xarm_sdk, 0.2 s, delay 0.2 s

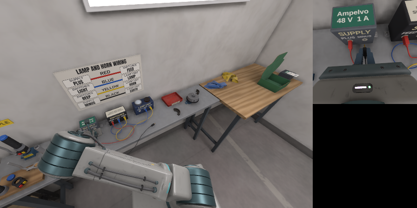R 532 468 48, 64 19 -74, 30 -95 1, 11. Camera 4 134 781, 70 -14 -70, -20 -98 0
arm.set_servo_cartesian([532.2, 468.4, 47.8, 178.9, -42.1, 18.4])
arm.set_gripper_position(83)

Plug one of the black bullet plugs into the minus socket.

arm.set_servo_cartesian([535.6, 468.2, 48.6, 179.2, -41.7, 17.8])
arm.set_gripper_position(0)
